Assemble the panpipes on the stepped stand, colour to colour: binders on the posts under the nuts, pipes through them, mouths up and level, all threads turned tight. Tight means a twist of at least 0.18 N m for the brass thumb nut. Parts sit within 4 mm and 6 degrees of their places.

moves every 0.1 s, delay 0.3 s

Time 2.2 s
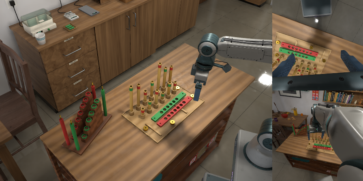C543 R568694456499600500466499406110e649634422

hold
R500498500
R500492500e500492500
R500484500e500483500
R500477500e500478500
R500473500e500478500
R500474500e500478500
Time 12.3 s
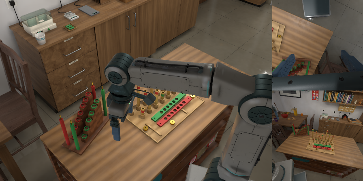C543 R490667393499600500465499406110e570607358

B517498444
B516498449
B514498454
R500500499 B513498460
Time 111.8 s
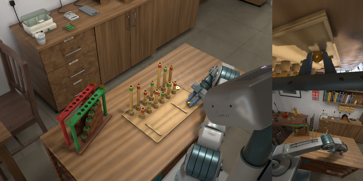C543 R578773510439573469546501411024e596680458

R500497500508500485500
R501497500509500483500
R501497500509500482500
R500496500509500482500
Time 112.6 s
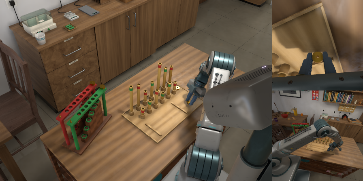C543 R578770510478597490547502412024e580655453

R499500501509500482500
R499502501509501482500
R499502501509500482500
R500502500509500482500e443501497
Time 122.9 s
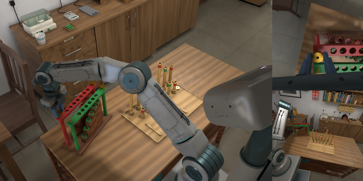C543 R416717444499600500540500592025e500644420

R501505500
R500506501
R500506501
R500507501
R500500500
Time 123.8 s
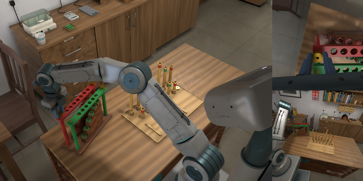C543 R416719444499600500540500592024e500645420

hold
hold
R499501501
R499503501
R499505501
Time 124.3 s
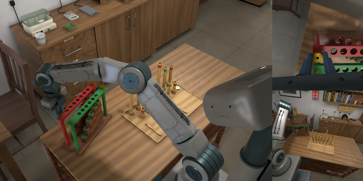C543 R416718444499600500540500592024e500645420

R499506501
R499506501
R499506501
R499505501
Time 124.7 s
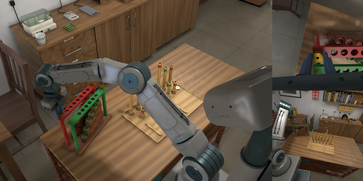C543 R416720444500600500540500592024e499646421

hold
hold
R500501501500524500500
R500501501500549500500
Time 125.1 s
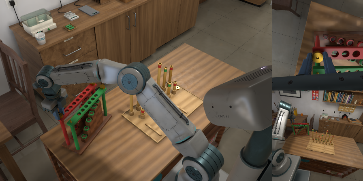C543 R416722444500600500540500592024e499646421

R500501501501560500500
R500501501501561500500
R500501501501560500500
R500501501501560500500
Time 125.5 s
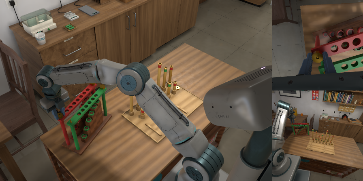C543 R416722444500600500588500548024e498645418

R500501501500560500500
R500501501500560500500
R500501501501560500500
R500501501501560499500
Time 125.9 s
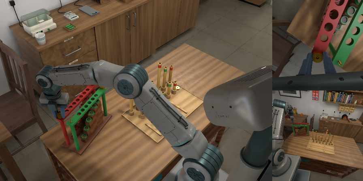C543 R416722444499600500596501473024e496643413

R501501501500560499500
R501501501500560500500
R501501501500560500500
R501502501500560499500
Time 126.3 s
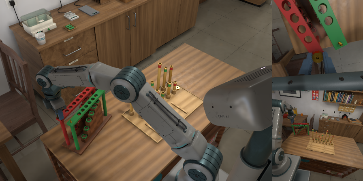C543 R416722444499600500541500409024e493643408

R501502500500560499500
R501502500500560499500
R501502500500560499500
R501502500500560499500
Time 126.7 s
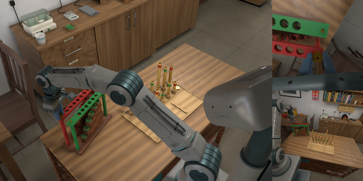C543 R416722444499600500457500410024e491643403

R501502500500560499500
R501502500500560499500
R501502500500560499500
R501502500500560499500
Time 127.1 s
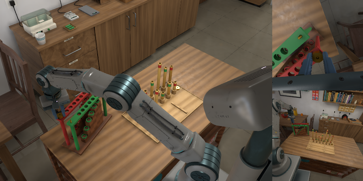C543 R416722444499600500403499475024e489643398

R501502500500560499500e491506486
R501502501500560499500
R501502501500560499500
R501502501500561500500
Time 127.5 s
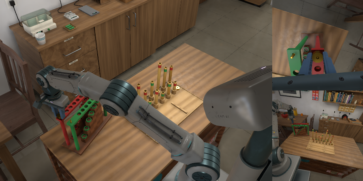C543 R416722444499600500419499559024e486645393

R501502501500561500500
R501502501500559499500
R501503501500555499500
R501503501500551499500
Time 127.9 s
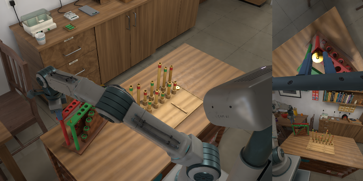C543 R416722444499600501505500600024e483647388

R501503501500538500500e491510488
R501503501500519500500
hold
hold
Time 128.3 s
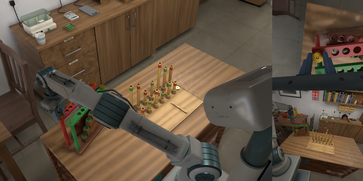C543 R416722444499600500560500580024e480650384

R500500501500500500500
hold
hold
hold
R500500500500500500500
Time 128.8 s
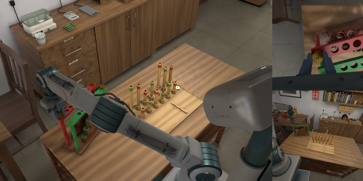C543 R416722444499600500564500576024e480651383

hold
hold
hold
R500500501500500500510
hold
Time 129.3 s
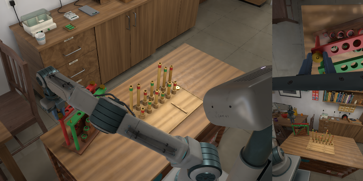C543 R416721444499600500565500576024e479651383

hold
hold
R501500499500499500500
R501501500500483500500
R501503501500460500500
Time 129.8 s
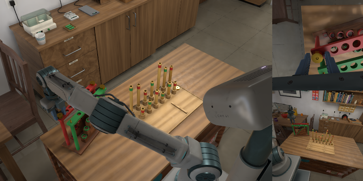C543 R416722444499600501565500576034e479651383

R501503502500445500500
R500501501500440500500
R500499500500439500500
R500500500500439500500
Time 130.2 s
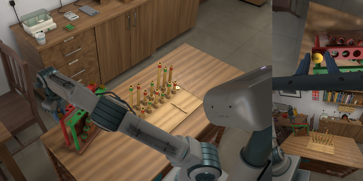C543 R416723445499600500511500599034e481649385

R500500500499440500500
R500500500499440500500
R500500500500439500500
R500499500500439500500
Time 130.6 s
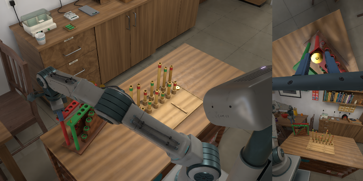C543 R416723444499600500430500572034e484647390

R500499500500440500500
R500500500499440500500
R501500500499439500500
R501499500500439500500
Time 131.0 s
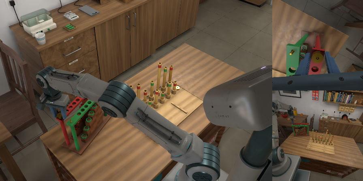C543 R416722445500600500400500502034e487644395

R500499500500440501500
R500500500500440500500
R500501500500439500500e504500509
R500500500500439500500
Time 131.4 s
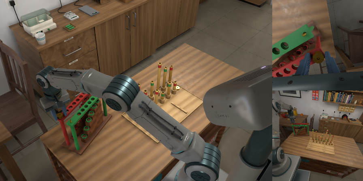C543 R416722444499600500435500424034e490643400

R500500500500440500500
R500499500499440500500
R500500500499440500500
R500500500500439500500
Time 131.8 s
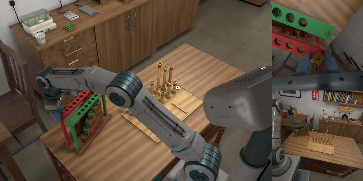C543 R416723444500600501528501404034e492643405

R500500500500439500500
R500500500500440500500
R500500501500440500500
R500500500500439501500
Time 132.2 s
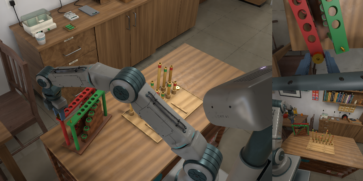C543 R416723444500600500587500451034e494643410

R500499500500439501500
R500499500500440500500
R500500500500445500500
R500500500500452500500
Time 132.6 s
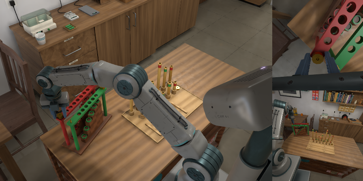C543 R416722444499600500589500546034e497644415

R501500500500457500500
R501500500500470500500
R500500500500487500500e502502507
hold
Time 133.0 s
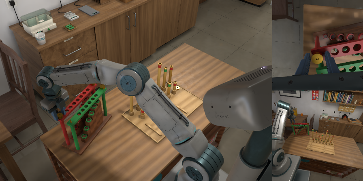C543 R416722444499600501545500589034e498646420

hold
R500500500500500500466
hold
hold
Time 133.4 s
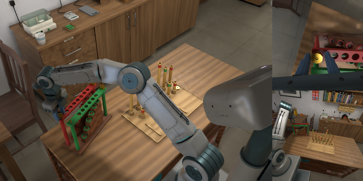C543 R416723445499600500534500594034e499646421

hold
R501500501500501500500
R501500501500518500500
R501500501500541500500
R501500501500556500500
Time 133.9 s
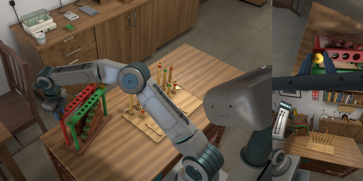C543 R416723444499600500537500593026e499646421

R501500501500561500500
R501500501500561500500
R501500501500561500500
R501501501500561500500
